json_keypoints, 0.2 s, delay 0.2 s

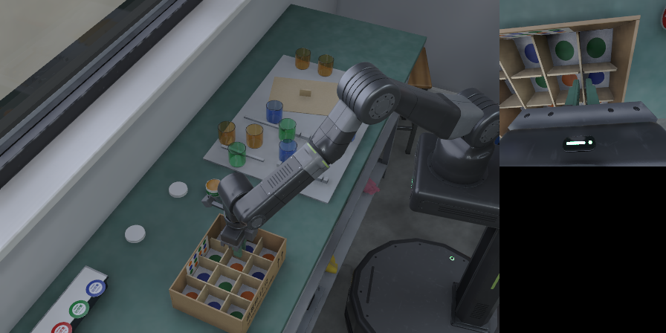R 582 401 880, 0 0 -100, -16 -99 0, 12. Base. Camera 310 1194 2066, 20 -66 -72, -96 -28 -1
{"arm": {"points": [581.8, 401.1, 999.7, 584.4, 417.0, 879.7, 579.2, 385.6, 879.6]}, "base": [0.0, 0.0, 0.000]}

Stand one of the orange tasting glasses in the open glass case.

{"arm": {"points": [586.4, 387.4, 1052.4, 589.0, 403.4, 932.5, 583.8, 372.0, 932.4]}, "base": [0.1, 0.1, 0.000]}
